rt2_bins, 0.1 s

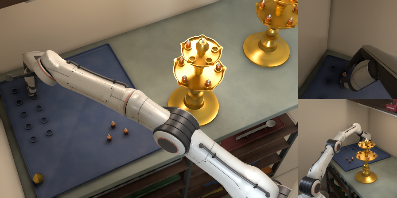R 900 330 32, 14 27 -95, 94 -34 5, 14, tips 21 40 178, 22 90 178, 9 61 105, -14 57 94, -30 56 85. Base. Camera -40 506 1182, 46 -34 -82, -60 -80 -1

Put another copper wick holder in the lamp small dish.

0 128 128 128 128 128 128 255 128 130 128 128 127 128 128 128 128 128 128 128 128 128 128 128 128 128
